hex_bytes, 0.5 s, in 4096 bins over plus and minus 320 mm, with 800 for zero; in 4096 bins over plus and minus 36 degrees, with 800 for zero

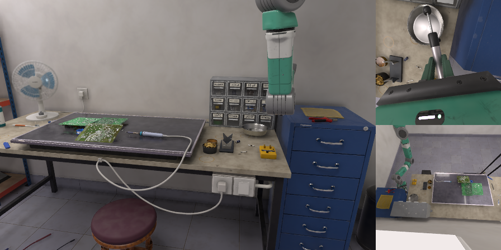R 451 337 1308, -6 94 33, 98 0 19, 18. Base. Camera 1236, 0 31 95, 100 0 0

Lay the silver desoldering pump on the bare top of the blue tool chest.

800800800800800800FFF81071E6DA
